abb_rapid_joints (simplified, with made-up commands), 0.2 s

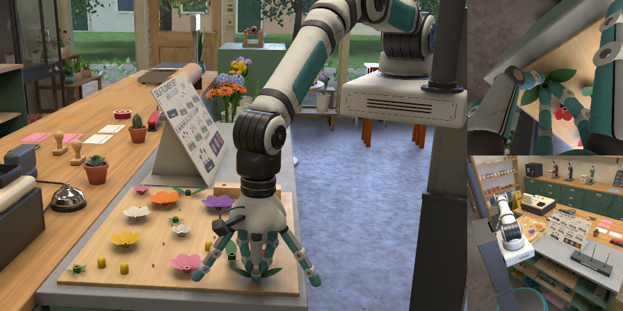R joints -83 69 59 0 52 147, 143 686 30, 0 0 -100, 44 -90 0, 11, tips 0 -14 146, 102 -33 139, 8 11 146, -8 11 146, -101 -33 139. Torso joints 822. Base. Camera -220 1408 484, 47 -83 -29, -87 -50 1
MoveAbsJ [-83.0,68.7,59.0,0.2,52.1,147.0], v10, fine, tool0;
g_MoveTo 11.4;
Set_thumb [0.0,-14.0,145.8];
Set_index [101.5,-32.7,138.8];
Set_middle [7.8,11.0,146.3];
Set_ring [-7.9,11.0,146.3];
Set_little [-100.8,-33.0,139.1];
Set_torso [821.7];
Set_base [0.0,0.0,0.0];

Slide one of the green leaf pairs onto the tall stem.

MoveAbsJ [-82.9,66.0,61.0,0.2,52.8,146.9], v150, fine, tool0;
g_MoveTo 0.0;
Set_thumb [0.0,-10.1,144.5];
Set_index [104.5,-33.7,136.8];
Set_middle [6.6,9.4,145.0];
Set_ring [-6.3,8.9,144.9];
Set_little [-100.8,-32.0,139.1];
Set_base [-0.1,0.0,0.0];
